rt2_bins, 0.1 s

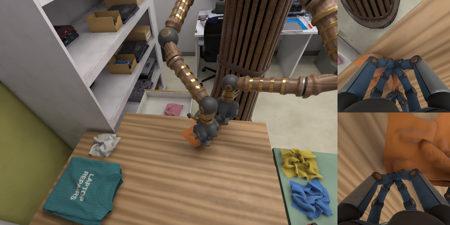R 578 229 854, 1 1 -100, -79 62 0, 0, tips 0 -7 178, 12 -1 174, 3 12 178, -11 -2 176. L 404 221 873, 0 1 -100, -70 71 1, 7, tips 0 14 174, 12 0 173, 1 -13 173, -13 0 173. Base. Camera 1010 542 1699, -38 -55 -74, -74 66 -11

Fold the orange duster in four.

0 131 125 140 129 128 116 255 128 128 128 128 128 128 128 128 128 128 128 128 131 131 139 130 127 124 255 128 128 128 128 128 128 128 128 128 128 128 128 128 128 128
